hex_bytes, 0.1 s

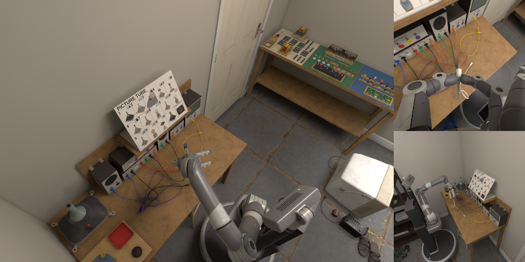R 24 1133 622, -5 81 58, 98 -6 17, 4, tips 0 -16 158, 30 126 156, 0 11 161, -30 127 155. Camera 1460, 6 81 59, 100 -7 0

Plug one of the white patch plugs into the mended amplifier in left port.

7D07277658557F6789FFF800800800800800800800800800800800800
